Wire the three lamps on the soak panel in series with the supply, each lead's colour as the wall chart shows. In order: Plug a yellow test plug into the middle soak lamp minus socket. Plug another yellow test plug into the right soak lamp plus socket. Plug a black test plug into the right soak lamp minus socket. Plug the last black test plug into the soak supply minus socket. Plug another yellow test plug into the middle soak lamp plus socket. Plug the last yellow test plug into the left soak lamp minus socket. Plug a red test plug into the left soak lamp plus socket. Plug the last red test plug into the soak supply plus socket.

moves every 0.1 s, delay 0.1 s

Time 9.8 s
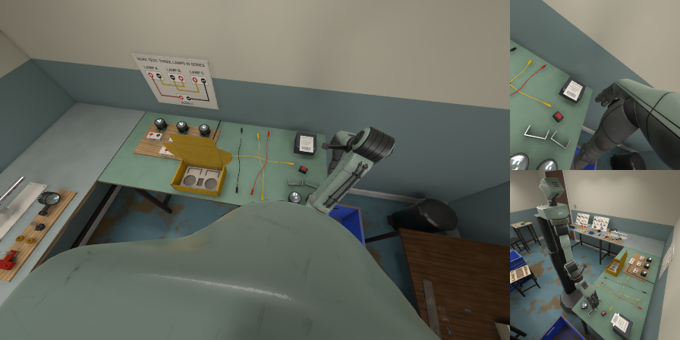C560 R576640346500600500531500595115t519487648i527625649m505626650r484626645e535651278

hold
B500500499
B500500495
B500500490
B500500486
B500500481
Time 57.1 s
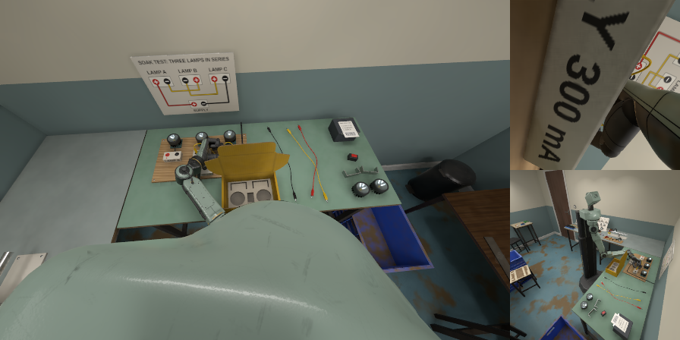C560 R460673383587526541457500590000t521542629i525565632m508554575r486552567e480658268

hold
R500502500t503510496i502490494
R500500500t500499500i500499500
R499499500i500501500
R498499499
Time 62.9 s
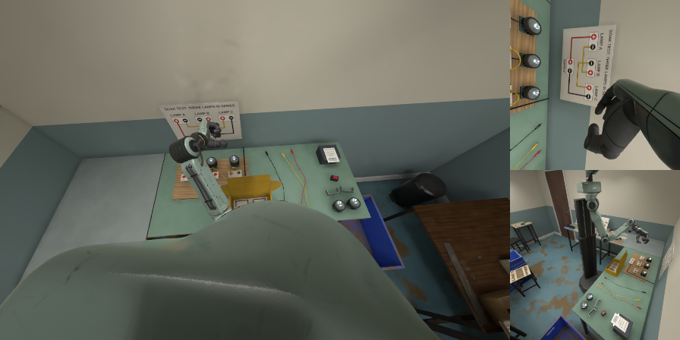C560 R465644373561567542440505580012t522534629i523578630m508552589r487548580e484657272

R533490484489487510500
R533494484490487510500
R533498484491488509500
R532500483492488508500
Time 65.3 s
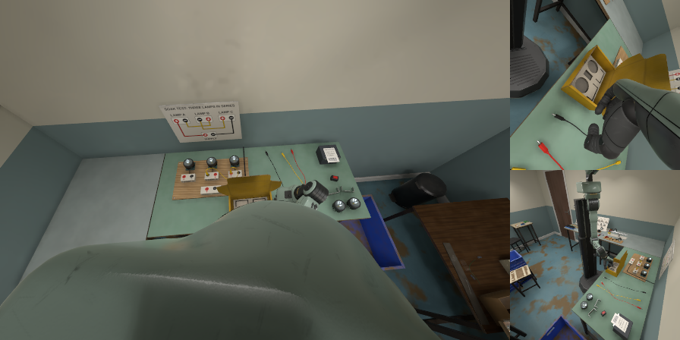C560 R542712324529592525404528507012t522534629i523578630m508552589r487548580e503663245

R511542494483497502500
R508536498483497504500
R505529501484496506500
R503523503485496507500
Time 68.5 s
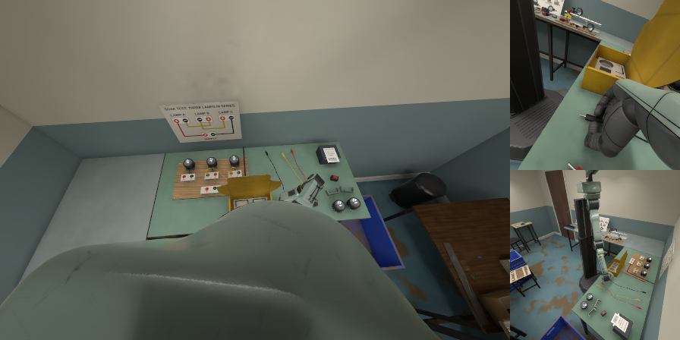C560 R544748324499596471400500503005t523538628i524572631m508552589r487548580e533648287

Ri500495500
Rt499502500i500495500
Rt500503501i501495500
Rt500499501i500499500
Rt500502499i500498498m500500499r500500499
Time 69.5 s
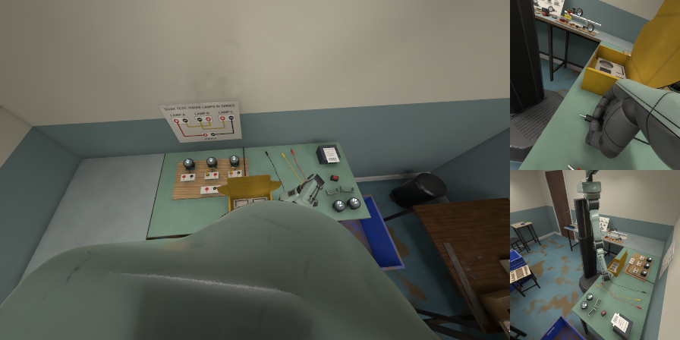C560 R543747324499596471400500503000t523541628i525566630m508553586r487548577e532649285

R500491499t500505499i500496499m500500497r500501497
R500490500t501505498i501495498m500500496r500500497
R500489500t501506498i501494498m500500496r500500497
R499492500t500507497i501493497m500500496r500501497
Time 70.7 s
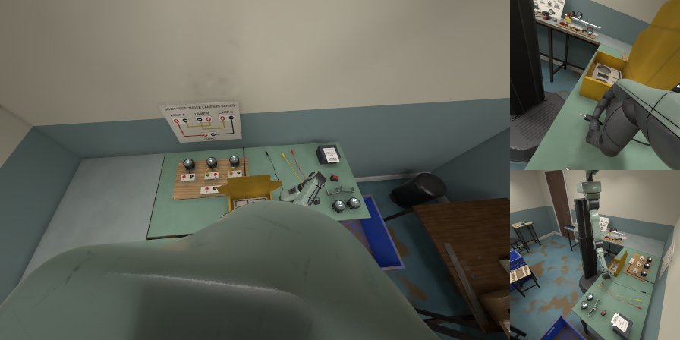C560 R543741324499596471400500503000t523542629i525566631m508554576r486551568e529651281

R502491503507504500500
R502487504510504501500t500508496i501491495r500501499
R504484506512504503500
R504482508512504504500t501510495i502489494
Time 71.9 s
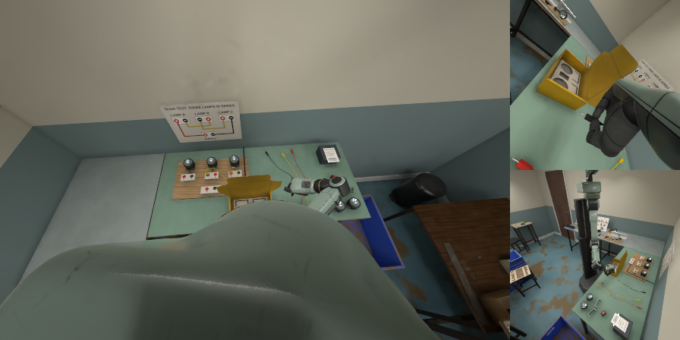C560 R548707341488594532404481521000t522542629i525565632m508554576r486552567e523659263

R504453523511508502500
R503452523509508501500
R501452524506509499500
R500452524505510498500
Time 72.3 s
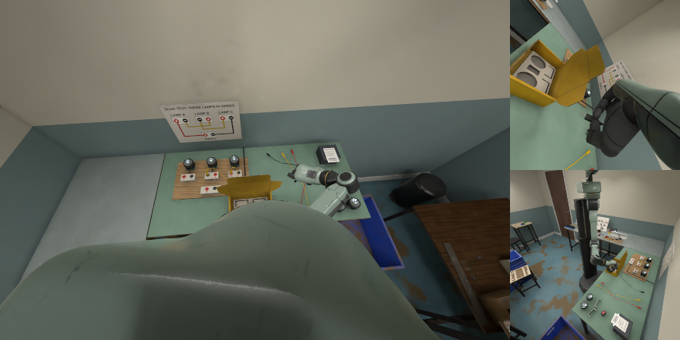C560 R550685352492588546407476529000t522542629i525565631m508554575r486552567e524658264

R499451524504510497500
R498450524503511496500
R496451523503513496500t503514492i503486491
R494452523503514495500t503515492
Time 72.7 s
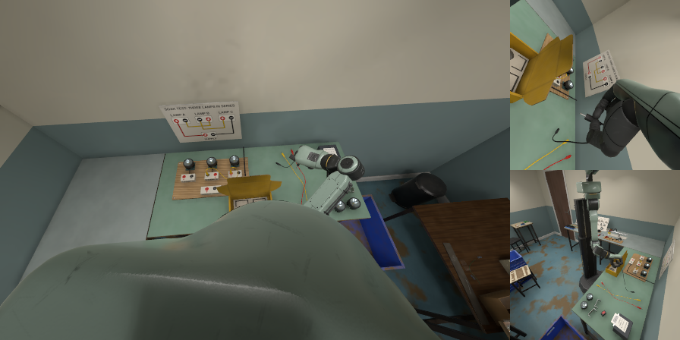C560 R550664362505586550412480544000t522542629i525565631m508554575r486552567e525657269

R492452522503514494500t503516491i503485490
R490451521504514494500t503515492i503486491
R487452519504515494500t503513493i502488492
R483453517504515494500t503511495i502490494
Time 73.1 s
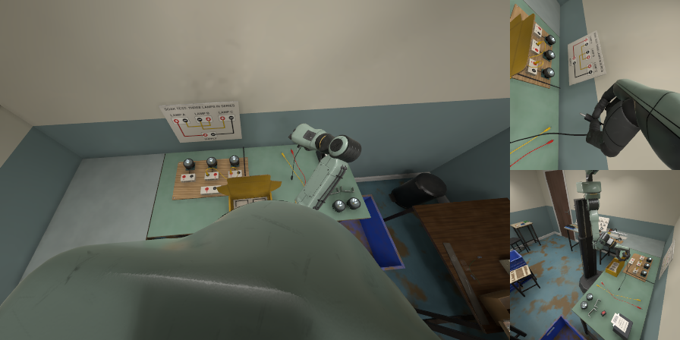C560 R547642372524583551423485562000t522542629i525565631m508554575r486552567e524655277

R478455514504514495500t502508496i501493496
R474458511504513495500t502509495i501491494
R470462508504512495500t502508496i501493495
R467466506503511496500t502510495i502491495
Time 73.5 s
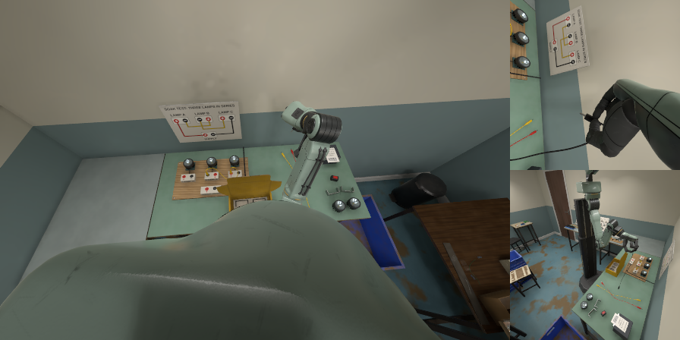C560 R538622378541578548437487576000t522542629i525565631m508554575r486552567e518651288

R463469505503510496500t502511494i502490494
R460472503503509497500t502513494i502488493
R456477500503508497500t503514493i503487492
R454481498503507498500t503516492i503485491
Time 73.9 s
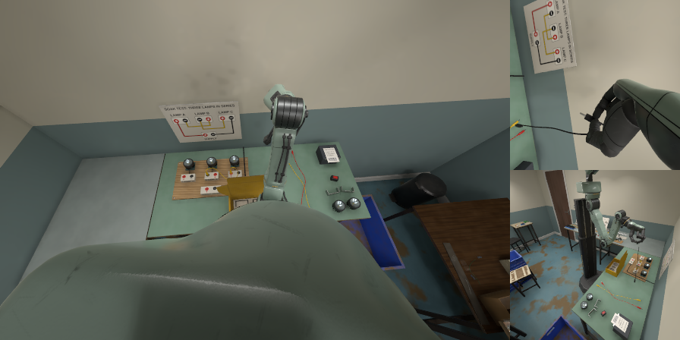C560 R521609379552573544448486584000t522542629i525565631m508554575r486552567e505647298

R451485496503506498500t503517491i503485490
R449489494503505499500
R447493494502504499500
R447496494502504499500
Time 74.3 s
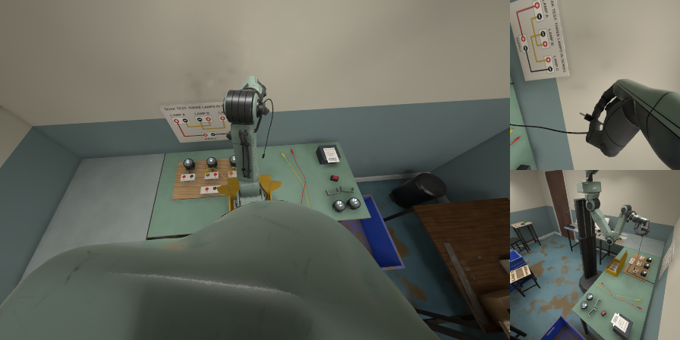C560 R499603377557570543456483588000t523543629i526565631m508554575r486552567e487645299

R446498493503504499500
R446499492503503499500
R447499492503502499500
R447500490503502500500
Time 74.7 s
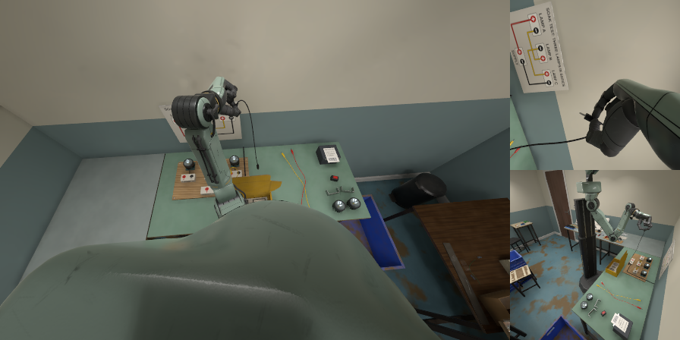C560 R478602374560568542460480589000t523543629i526565631m508554575r486552567e474645295

R448501487502501500500
R451502482502500500500
R456501477503500501500
R462500472503500501500
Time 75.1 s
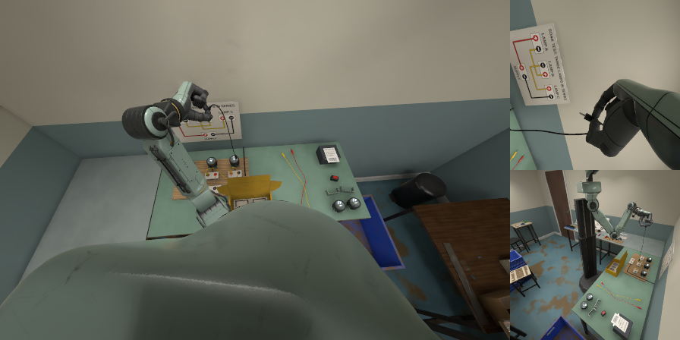C560 R453602367561566544462476589000t523543629i526565631m508554575r486552567e459644285

R463498470503500500500
R461497471503501499500
R458497471503502499500
R458498468502502500500
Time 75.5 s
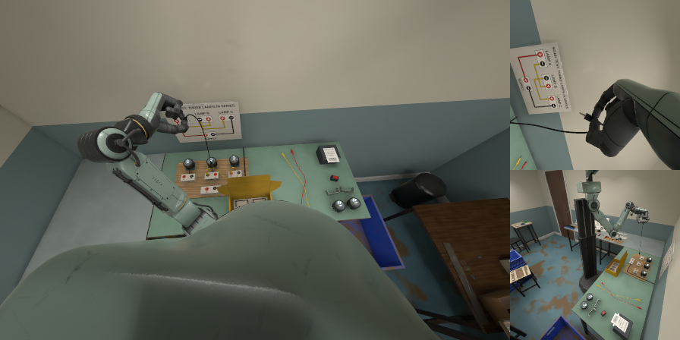C560 R435601354562563546463471588000t523543629i526565632m508554575r486552567e450643275

R462498463502500501500
R469498460502499501500
R472499460502499501500
R472500464502500500500
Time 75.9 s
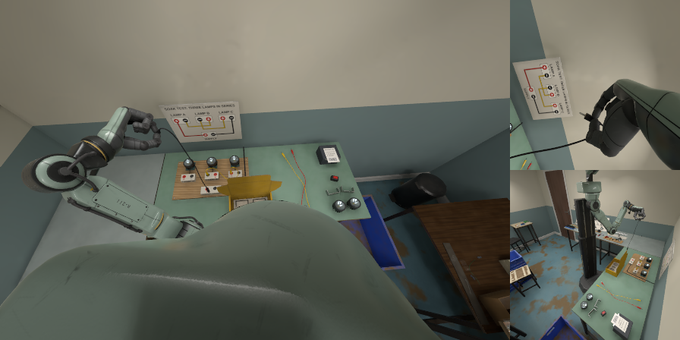C560 R419600337561562549463468587000t523543629i526565632m508554575r486552567e443642264

R472502469502501500500
R472504474502501500500
R474504478
R479502481501500500500
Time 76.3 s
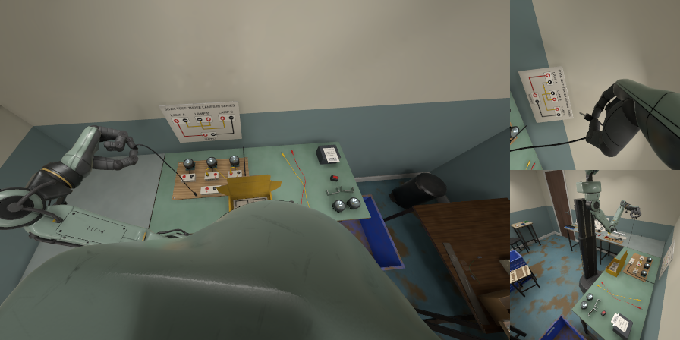C560 R407601324562560551464464586000t523543629i526565632m508554575r486552567e438640256

R483502484
R486505486500499501500t504516491i502484489
R489506489
R492507492t503513494i501487492
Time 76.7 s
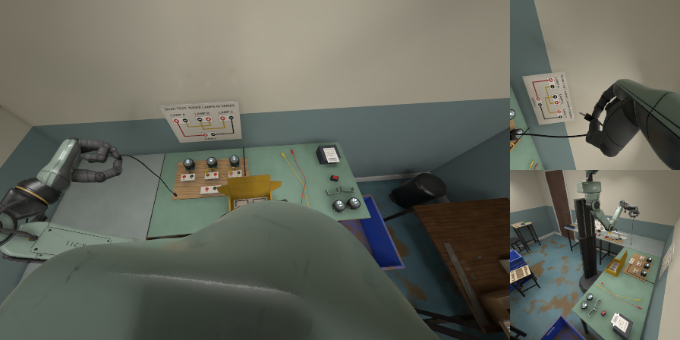C560 R399602318561560552464463586000t523543629i526565632m508554575r486552567e436639253

R495505495500500500500t502508496i501492495r500500499
R498502497
Rt502508496i496492495
Ri500492496r500500501
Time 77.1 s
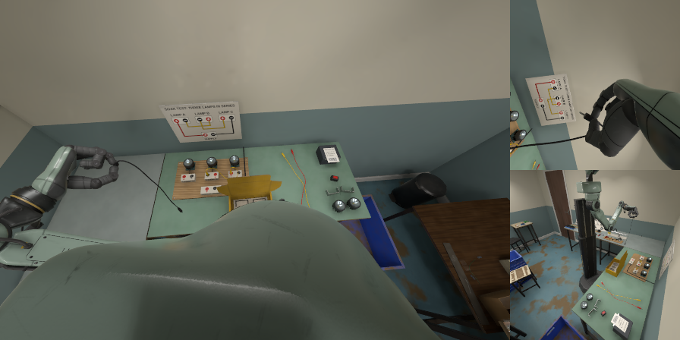C560 R397604315561560552463463585000t524542629i525565631m508554575r486552566e436639251

hold
hold
hold
hold
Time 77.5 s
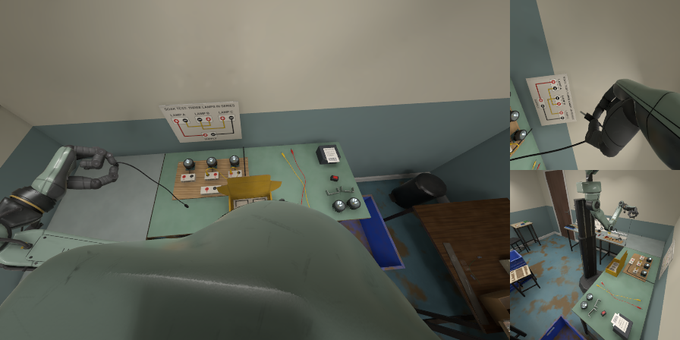C560 R397604315561560552463463585000t524542629i525565631m508554575r486552567e436639251

hold
hold
hold
hold
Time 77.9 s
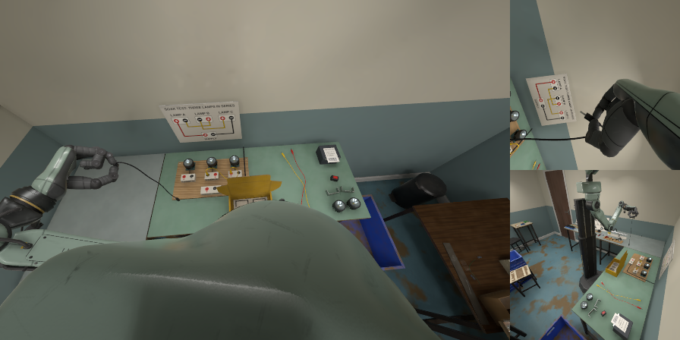C560 R397604315561560552463463585000t524542629i525565631m508554575r486552567e436639251

hold
hold
hold
hold
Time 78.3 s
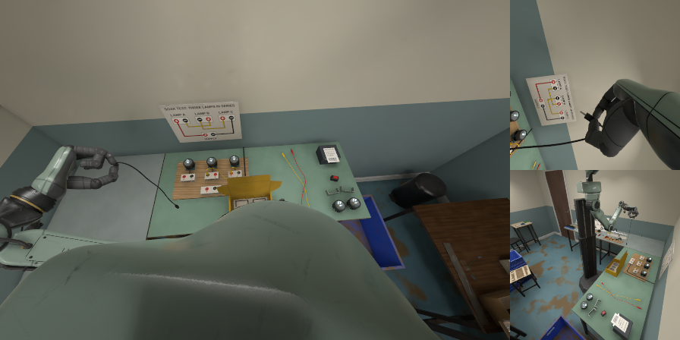C560 R397604315561560552463463585000t524542629i525565632m508554575r486552567e436639251

hold
hold
hold
hold
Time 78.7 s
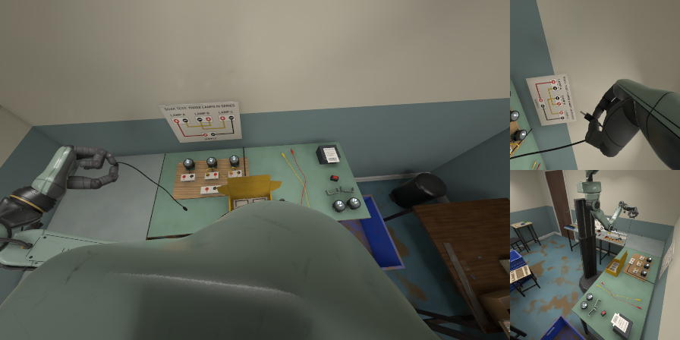C560 R397604315561560552463463585000t524542629i525565632m508554575r486552567e436639251

hold
hold
hold
hold
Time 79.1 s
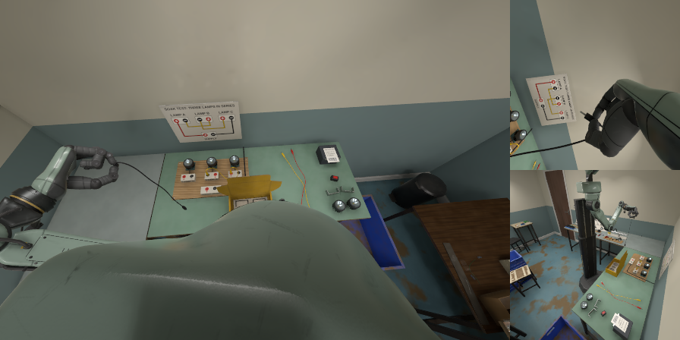C560 R397604315561560552463463585000t524542629i525565632m508554575r486552567e436639251

hold
hold
hold
hold
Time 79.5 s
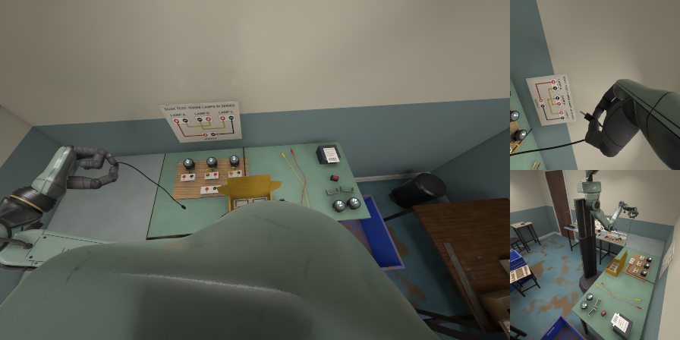C560 R397604315561560552463463585000t524542629i525565632m508554575r486552567e436639251

hold
hold
hold
hold
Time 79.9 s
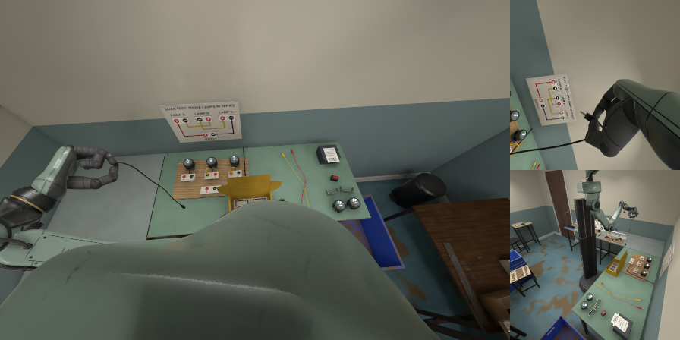C560 R397604315561560552463463585000t524542629i525565632m508554575r486552567e436639251

hold
hold
hold
hold
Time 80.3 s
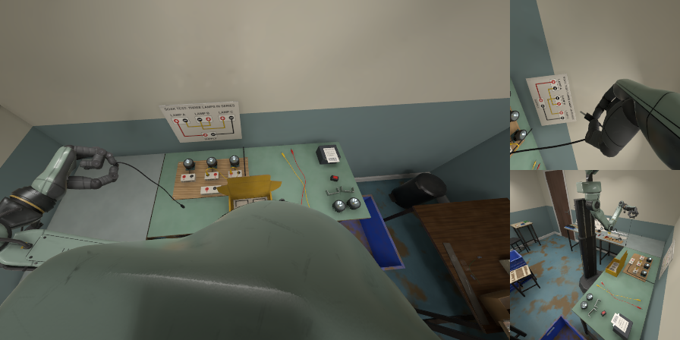C560 R397604315561560552463463585000t524542629i525565632m508554575r486552567e436639251

hold
hold
Rt501508496
hold
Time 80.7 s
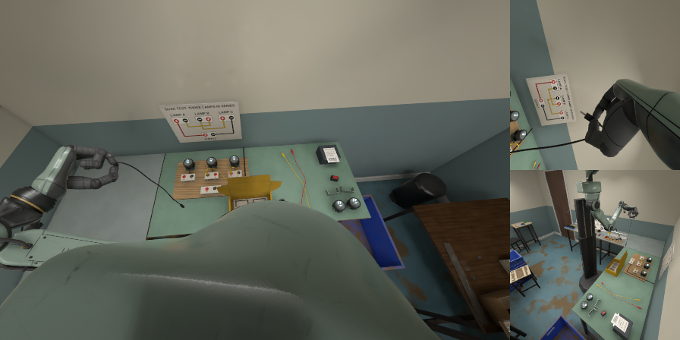C560 R397604315561560552463463585000t524542629i525565632m508554575r486552567e436639251

hold
hold
hold
hold
hold
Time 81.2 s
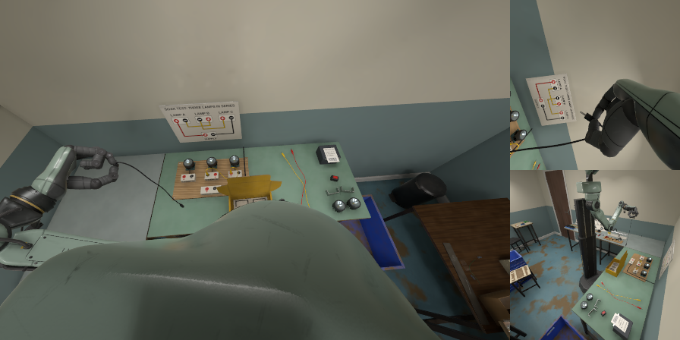C560 R397604315561560552463463585000t524542629i525565632m508554575r486552567e436639251

hold
hold
R500503500
R500509500e501509500
R500517500e500517500
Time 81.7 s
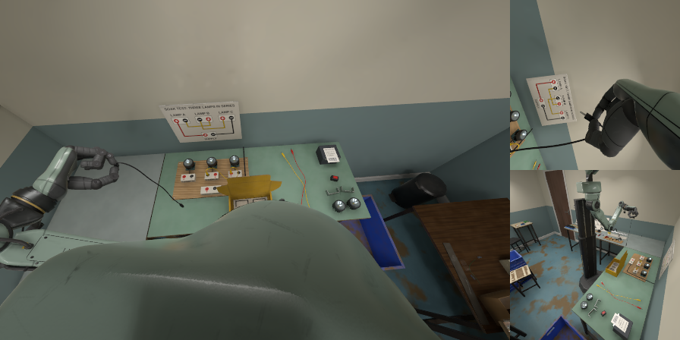C560 R397605315561560552463463585000t524542629i525565632m508554575r486552567e436639251

R500521500e500521500
R500520500e500521500
R501516500e499518500
R501508500e499510500
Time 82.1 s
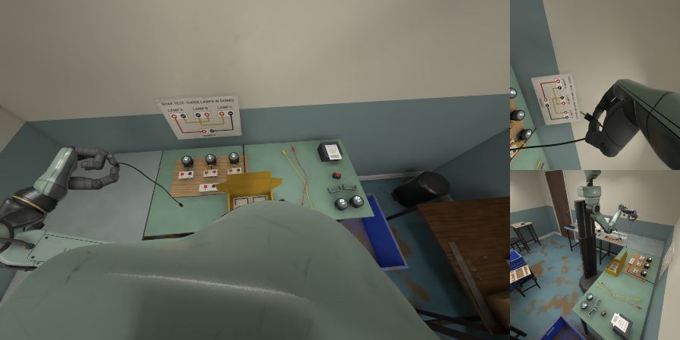C560 R397605315561560552463463585000t524542629i525565632m508554575r486552567e436639251

hold
hold
hold
hold
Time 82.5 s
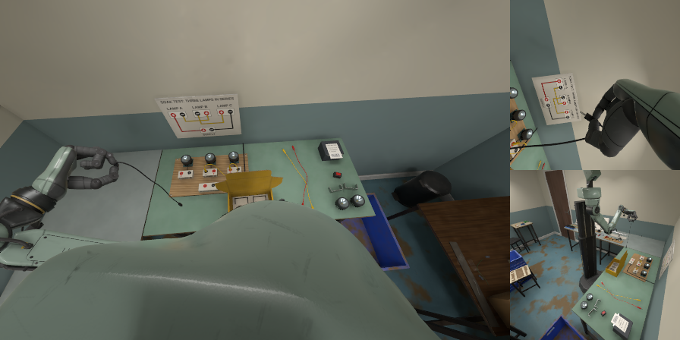C560 R397605315561560552463463585000t524542629i525565632m508554575r486552567e436639252

hold
R501512499501500499500
R502526499501500498500
R504538499500500496500
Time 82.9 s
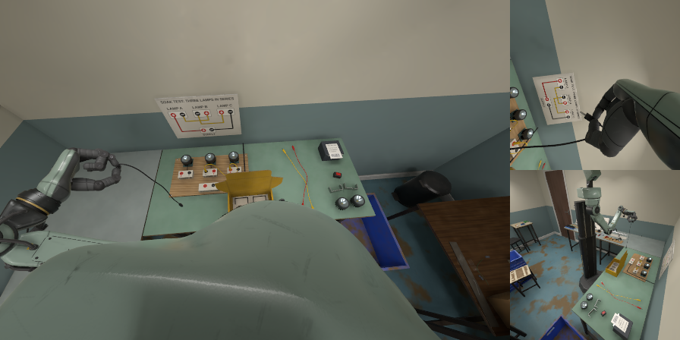C560 R397608315561559552463463585000t524542629i525565632m508554575r486552567e438640251

R506546499500500495500t500509495i502492495
R507552501499501495500
R509554503498501495500t500511494i502490494
R512553506497502495500t501512494i502489493
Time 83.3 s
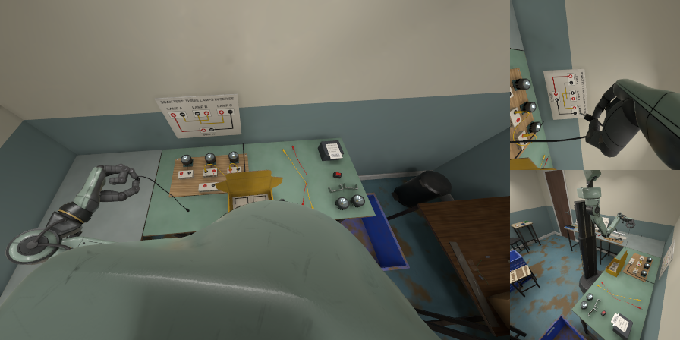C560 R401632315567554551461467586000t523542629i525565631m508554575r486552567e451650250

R516551511497502495500t501514493i502487492
R521545519498502494500t502515492i503486491
R526538527498503494500t502516491i501484490
R529531533498504495500
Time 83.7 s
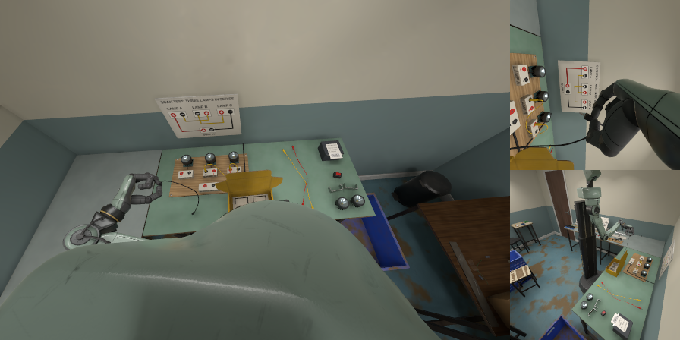C560 R408651322573549547461473588000t523542629i526565632m508554575r486552567e459654251

R531526536499503496500
R531523538499503496500
R532522538498503495500
R532522538498503495500
